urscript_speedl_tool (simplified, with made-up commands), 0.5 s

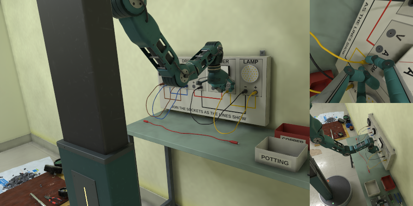R 324 317 1269, 47 73 50, 51 -68 53, 30, tips 0 29 106, 18 10 153, -17 10 153. Base. Camera 1357, -2 26 96, 100 9 0

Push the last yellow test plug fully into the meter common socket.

speedl(in_tool([0.000, 0.000, 0.000, 0.00, 0.00, 0.00]), a=5)
rq_move(201)
set_thumb([0.000, 0.000, 0.000])
set_index([-0.003, -0.001, 0.000])
set_middle([0.003, -0.003, -0.002])
set_base([0.000, 0.000, 0.000])
